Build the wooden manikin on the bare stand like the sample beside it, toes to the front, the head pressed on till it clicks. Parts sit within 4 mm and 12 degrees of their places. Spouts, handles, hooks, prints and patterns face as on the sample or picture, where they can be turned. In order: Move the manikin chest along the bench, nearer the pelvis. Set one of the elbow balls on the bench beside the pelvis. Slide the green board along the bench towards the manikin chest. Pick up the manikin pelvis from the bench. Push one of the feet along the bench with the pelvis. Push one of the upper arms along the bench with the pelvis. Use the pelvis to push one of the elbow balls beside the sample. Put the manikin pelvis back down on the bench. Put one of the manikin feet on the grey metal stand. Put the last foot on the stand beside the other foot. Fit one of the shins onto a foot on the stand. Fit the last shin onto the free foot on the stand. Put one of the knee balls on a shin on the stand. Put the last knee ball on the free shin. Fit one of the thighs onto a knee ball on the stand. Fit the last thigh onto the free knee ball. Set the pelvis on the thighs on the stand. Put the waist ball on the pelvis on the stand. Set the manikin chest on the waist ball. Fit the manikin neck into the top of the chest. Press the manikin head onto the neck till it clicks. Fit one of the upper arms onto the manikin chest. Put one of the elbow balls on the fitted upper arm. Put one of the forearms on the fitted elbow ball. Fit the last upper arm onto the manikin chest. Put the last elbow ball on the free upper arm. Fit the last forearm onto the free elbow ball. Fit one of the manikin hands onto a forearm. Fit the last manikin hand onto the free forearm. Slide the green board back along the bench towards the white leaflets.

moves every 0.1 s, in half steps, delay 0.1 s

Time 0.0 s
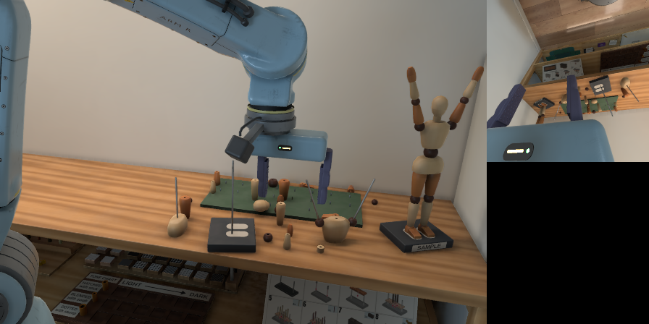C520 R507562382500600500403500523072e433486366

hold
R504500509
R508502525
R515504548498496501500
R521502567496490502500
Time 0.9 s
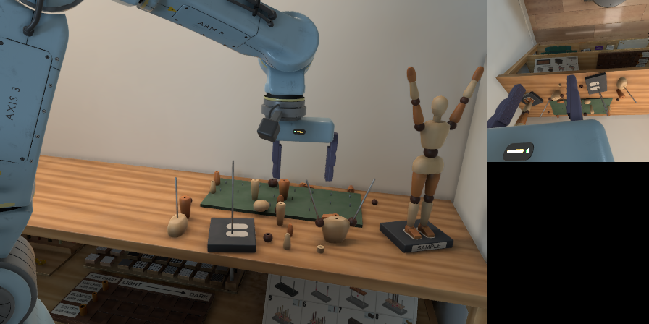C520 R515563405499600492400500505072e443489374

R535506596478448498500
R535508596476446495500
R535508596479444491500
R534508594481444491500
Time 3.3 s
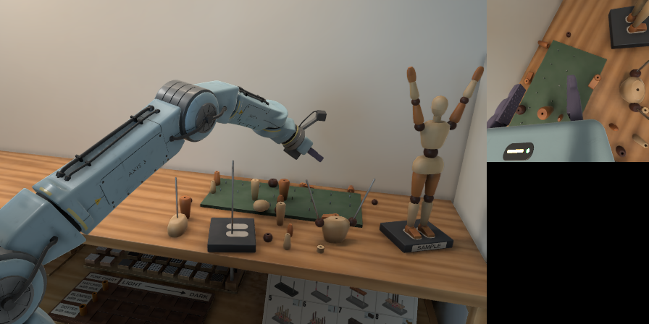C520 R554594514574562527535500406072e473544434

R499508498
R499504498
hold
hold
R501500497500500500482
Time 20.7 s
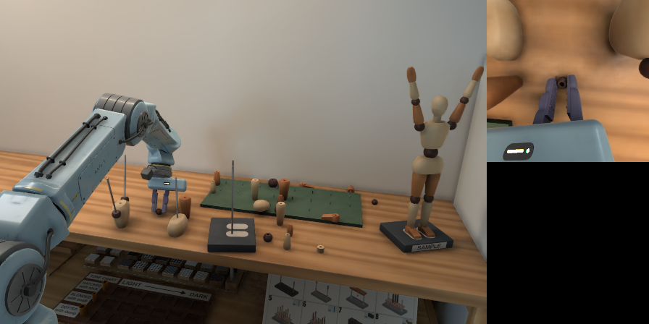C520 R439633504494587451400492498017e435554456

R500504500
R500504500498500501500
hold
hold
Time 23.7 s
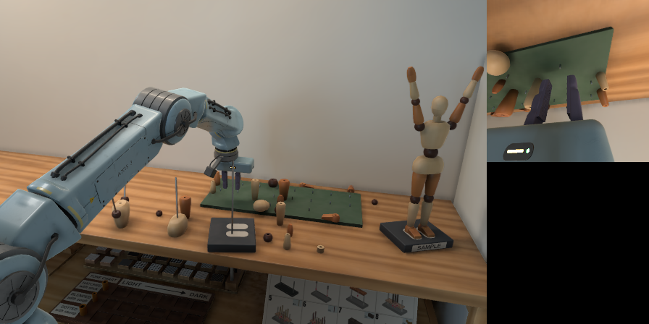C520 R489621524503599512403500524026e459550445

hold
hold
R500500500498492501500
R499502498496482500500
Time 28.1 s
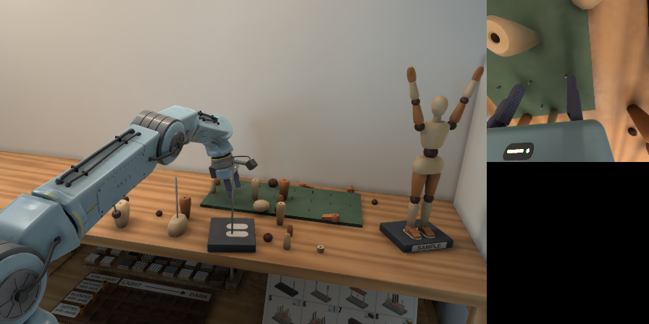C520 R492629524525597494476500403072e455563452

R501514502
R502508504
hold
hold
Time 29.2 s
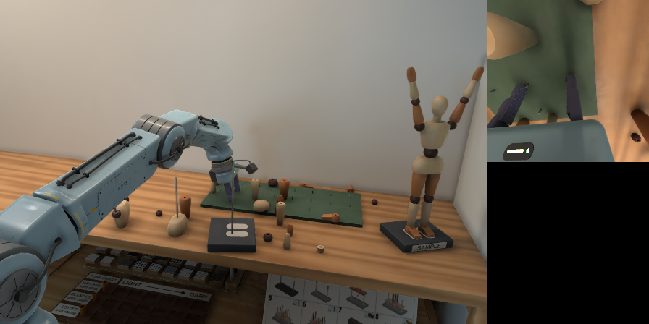C520 R493632525525597494477500403067e455565453

hold
hold
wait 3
R497500499
hold
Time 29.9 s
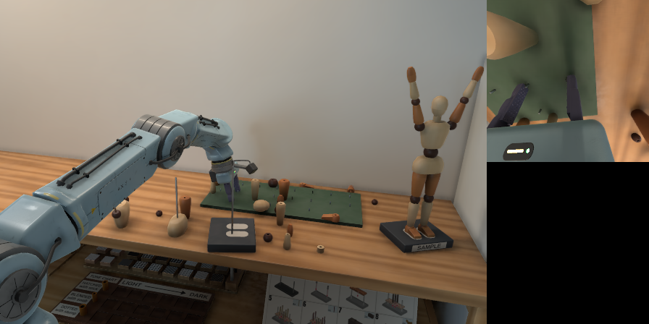C520 R493632525525597494477500403067e455565453

R495500498
R492500497
hold
R492500497
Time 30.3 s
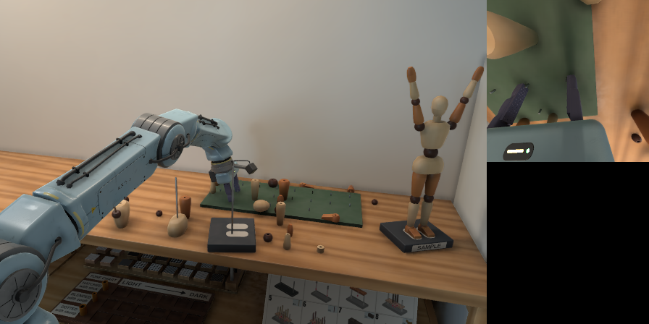C520 R492632524525597494477500403067e454564452

hold
hold
R492500497
R490500496
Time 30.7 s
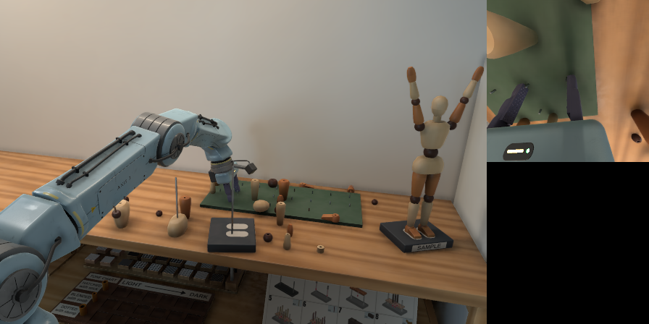C520 R492632524525597494477500403067e454564452

R490500496
R490500498
R490500498
hold
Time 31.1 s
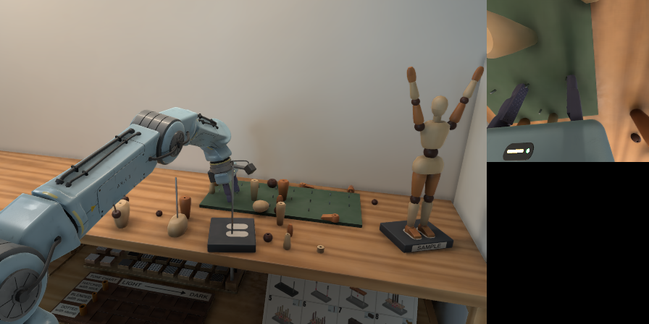C520 R492632524525597494476500403067e454562452

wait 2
R491500499
R489500500
R486500502
R479500502501496502500e502492499
R474500504
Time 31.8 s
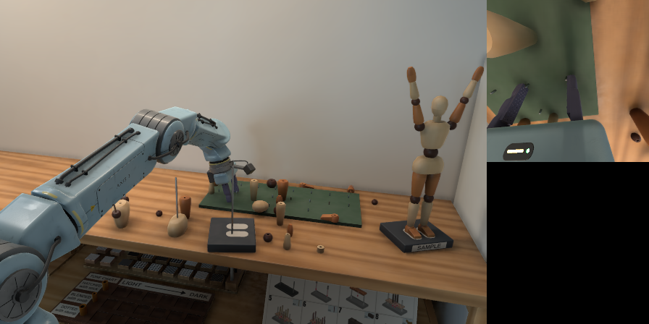C520 R491632524526596494476500403067e454562452

R474500506
R469500509
R465500510
R463500511
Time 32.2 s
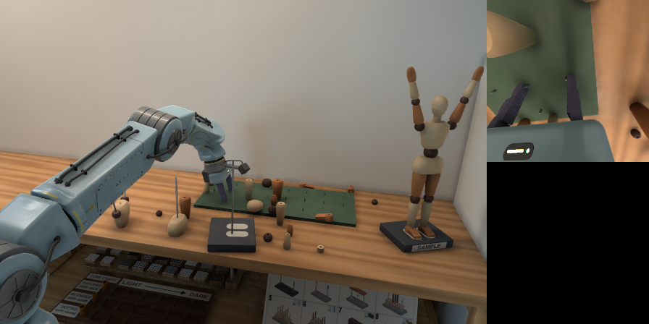C520 R487632524526596494476500403067e453561452

R461500512
R457500511
R457500511
R459500510
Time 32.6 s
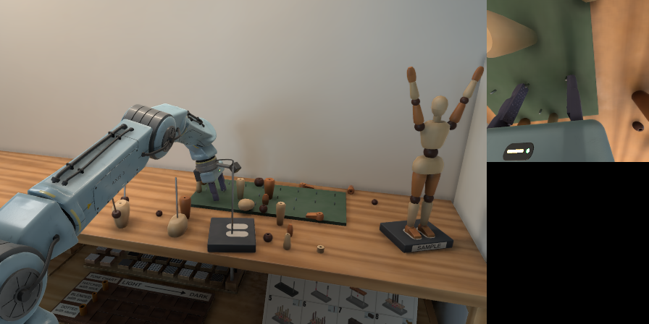C520 R480632526526596494476500403067e450560453

R459500510
R459500510
R463500511
R467500509
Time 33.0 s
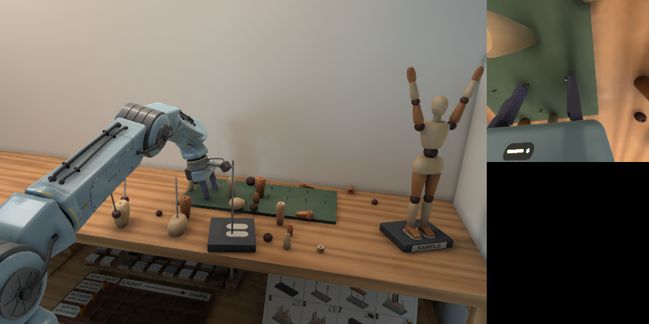C520 R474632527526596494476500403067e446559454

R469500509
R473500507
R476500505
R481500506
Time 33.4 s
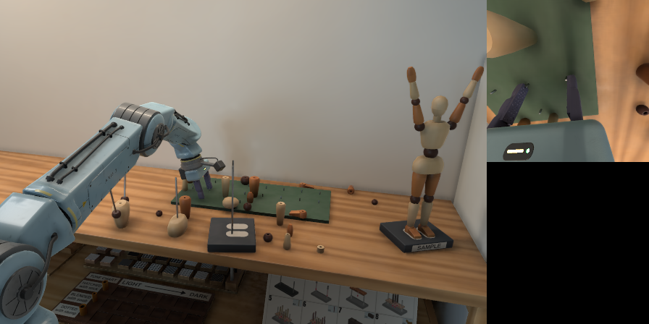C520 R469632529525596494476500403067e444559455

R483500505
R486500503
hold
hold
R484500504
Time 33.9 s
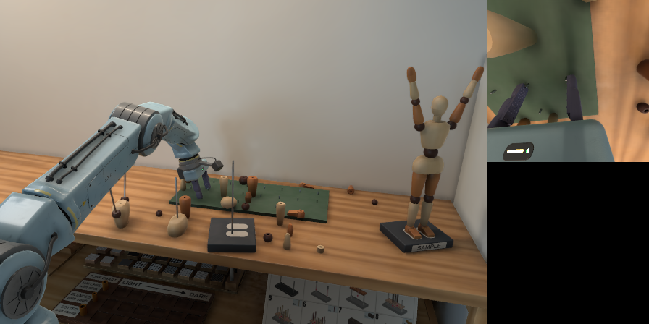C520 R468632529526596494476500403067e443559455

R483500505
R479500507
R481500506
R474500506
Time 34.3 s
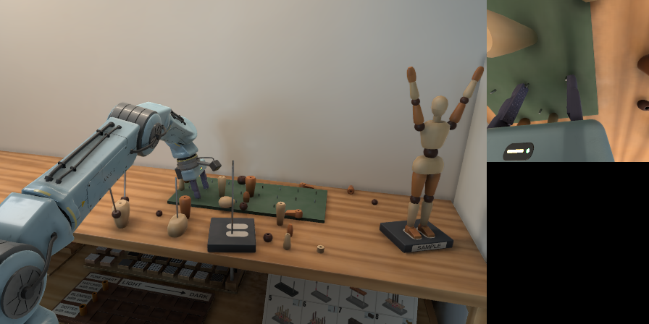C520 R466632529525597494476500403067e442560456

R473500507
R469500509
R466500507
R463500509
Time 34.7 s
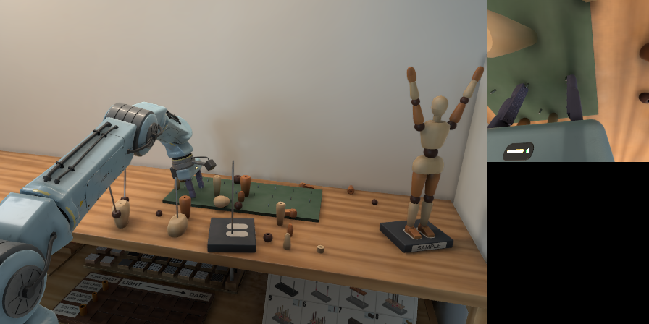C520 R462632530525597494476500403067e440560456

R459500510
R459500510
R459500510
R459500510
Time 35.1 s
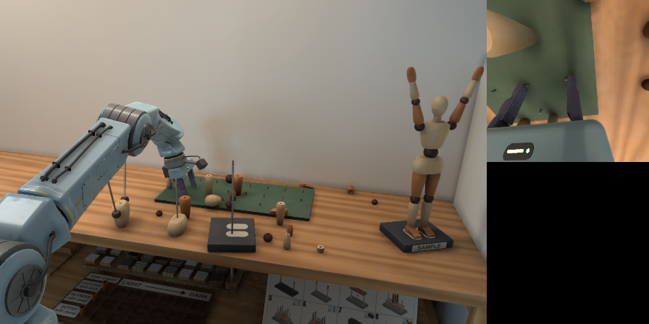C520 R456632532525596494476500403067e436560457

R459500510
R459500510
R459500510
R459500510
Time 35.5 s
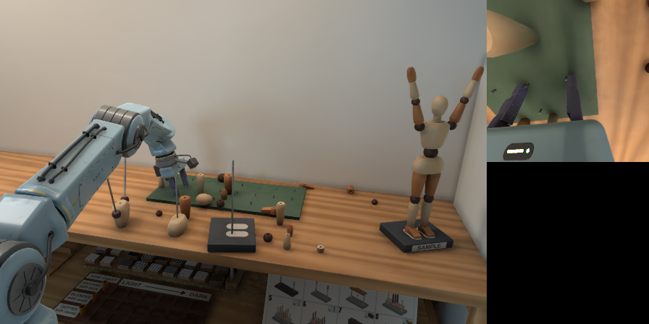C520 R449632533525596494476500403067e432562458

R458500509
R459500506
R459500506
R457500505
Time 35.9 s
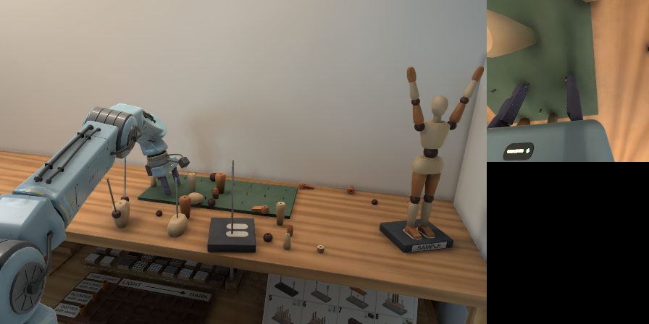C520 R443632535525596494476500403067e428563459

R458500504
R458500504
R458500502
R457500500
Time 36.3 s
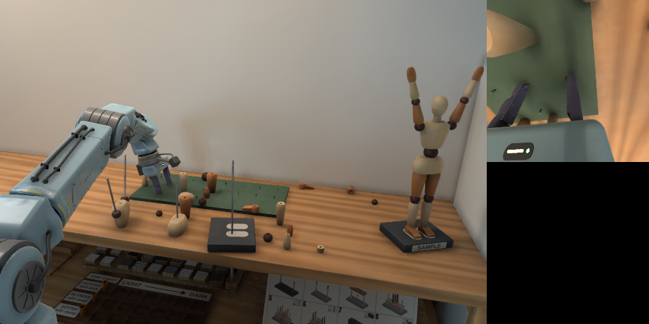C520 R436632535526596494476500403067e424563460

R457500500
R457500500
R459500500
R460500497
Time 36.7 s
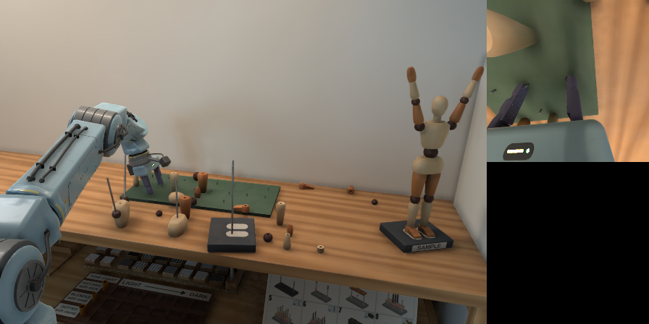C520 R429632535526596494477500403067e420562460

R458500498
R460500497
R466500497
R468500496
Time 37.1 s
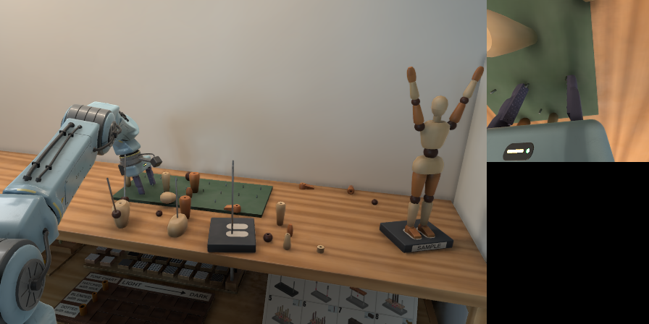C520 R423632534526596494477500403067e417561460

R471500497
R473500498
R478500498
R481500497
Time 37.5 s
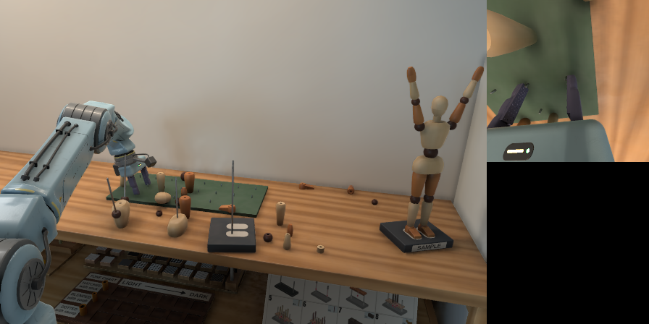C520 R419632534526596494477500403067e415561459

R484500498
hold
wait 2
R500500500500500500500
hold
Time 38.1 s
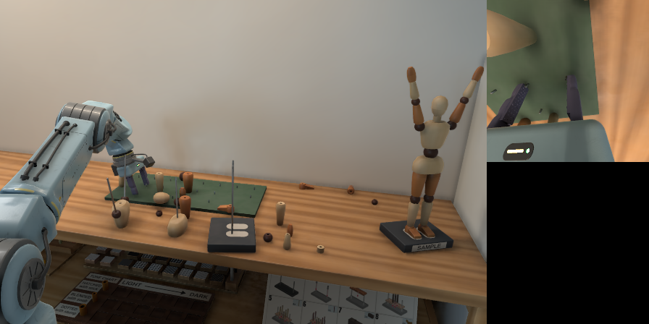C520 R418632534526596494477500403067e414560459

hold
hold
R497500499500500500510
hold
hold
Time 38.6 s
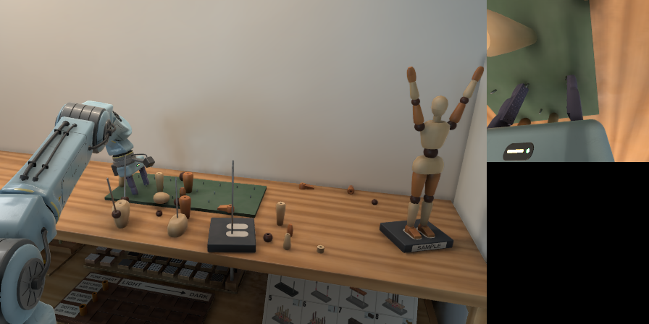C520 R418632534526596494477500403067e414560459

hold
hold
R500500500501498502500
R500496500499498503500
R500482500
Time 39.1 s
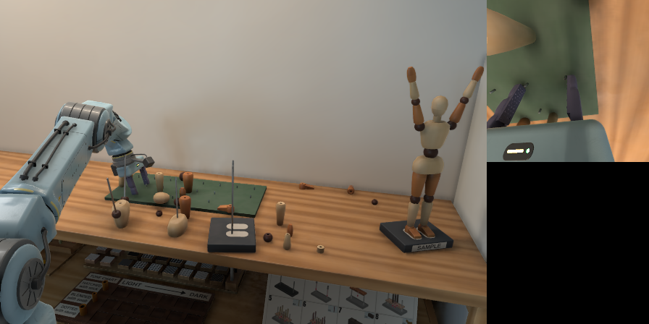C520 R418632534525597494477500403072e414560459

R504464500
R518444497500504500500
R536434494501516502500
R556430488502532506500
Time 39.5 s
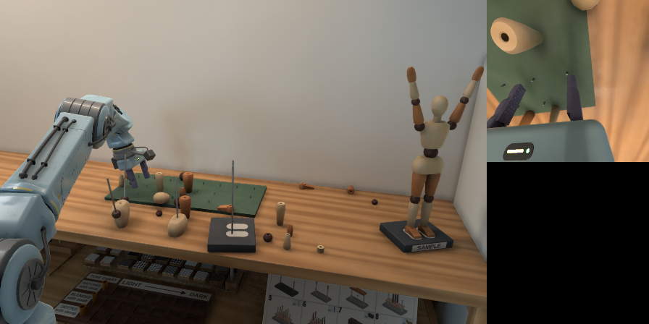C520 R419624533525597494477500403072e415556458

R568432481503544507500
R571438473504554509500
R569442467506560508500
R568444459508562508500
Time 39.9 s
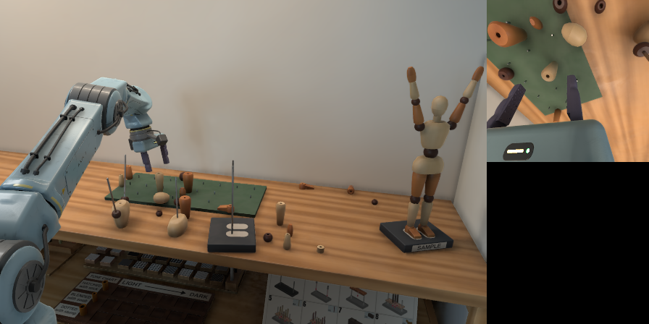C520 R433610529517598489448500415072e424548455

R563446453508562508500
R558448446508562508500
R550452438509562505500
R545454430510562502500
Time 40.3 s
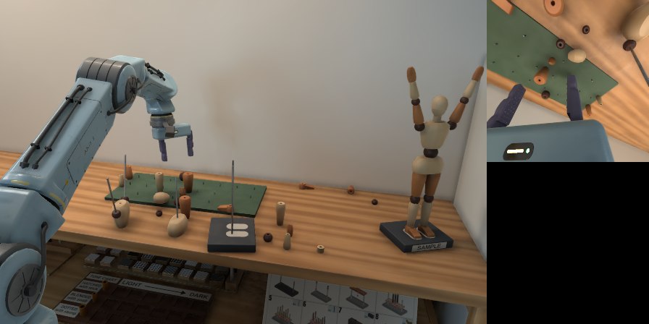C520 R446598519506599489415500447072e434533446

R538458424510562502500
R531464418510560502500
R521472415509556501500
R512482413507546501500
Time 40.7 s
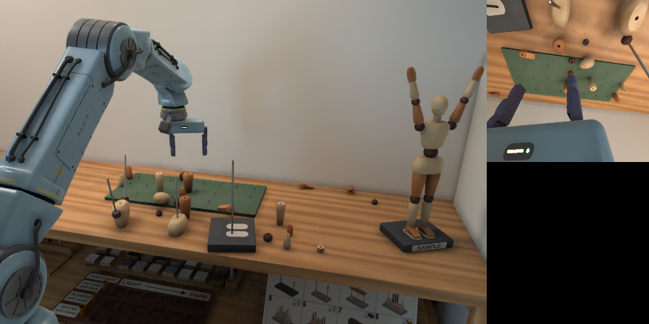C520 R455590503500600495400500491072e438515430

R504496420504534500500
R498514438502520499500
R497526460502510499500
R499526481
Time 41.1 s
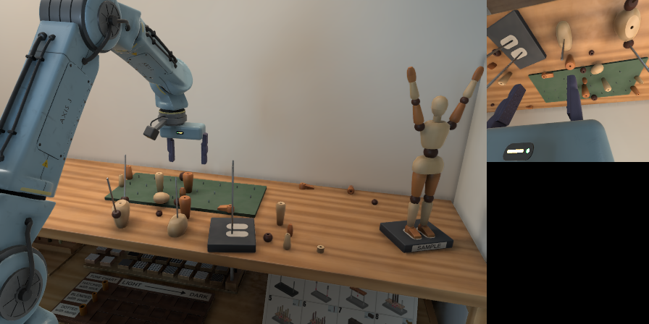C520 R456589486500600500402500518072e435503417

R500520494
R500516500
R500510500
R500504500
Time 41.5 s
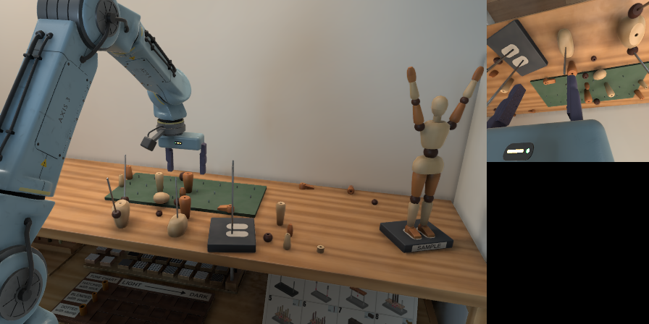C520 R456593484500600500402500519072e436503416

hold
hold
hold
R501510502500502500460
R501520502500502500460
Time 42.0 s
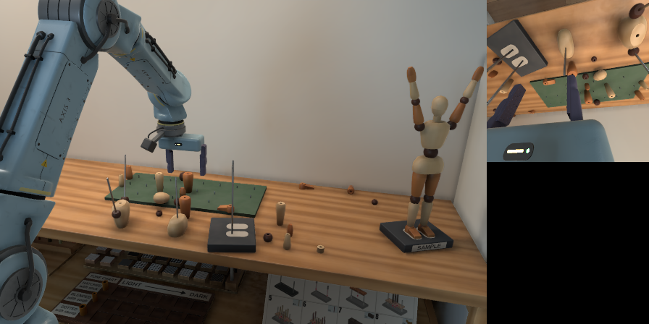C520 R456594484500600500402500519072e436503416

R501528502500502500460
R502528504500502500460
R503524501
R504518500
